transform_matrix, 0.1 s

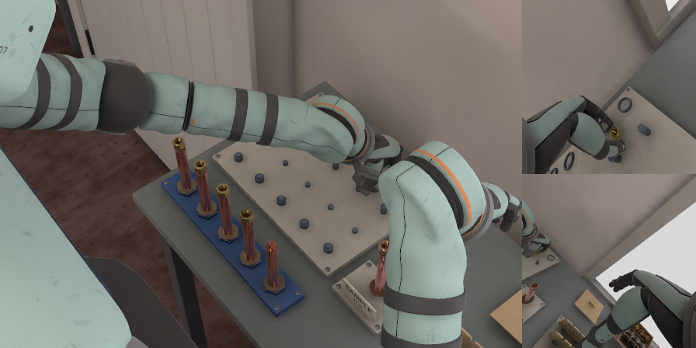R 449 -131 269, 0 0 -100, 100 0 0, 81, tips 13 -10 103, 18 89 104, 3 90 105. L 582 127 16, -1 0 -100, -100 -2 1, 17, tips 13 -19 104, 13 -59 105, 6 -36 62. Base. Camera 2 -404 998, 35 52 -78, 80 -61 -4
right matrix: 0.001 1.000 -0.003 0.449 1.000 -0.001 -0.001 -0.131 -0.001 -0.003 -1.000 0.269; gripper: 0.081; thumb: 0.013 -0.010 0.103; index: 0.018 0.089 0.104; middle: 0.003 0.090 0.105
left matrix: 0.024 -1.000 -0.012 0.582 -1.000 -0.024 -0.002 0.127 0.002 0.012 -1.000 0.016; gripper: 0.017; thumb: 0.013 -0.019 0.104; index: 0.013 -0.059 0.105; middle: 0.006 -0.036 0.062
base: 0.000 0.000 0.000

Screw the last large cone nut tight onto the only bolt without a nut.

right matrix: 0.001 1.000 -0.002 0.449 1.000 -0.001 -0.002 -0.131 -0.002 -0.002 -1.000 0.269
left matrix: 0.025 -1.000 -0.012 0.582 -1.000 -0.025 -0.002 0.126 0.002 0.012 -1.000 0.015; gripper: 0.016; thumb: 0.012 -0.020 0.104; middle: 0.006 -0.037 0.062
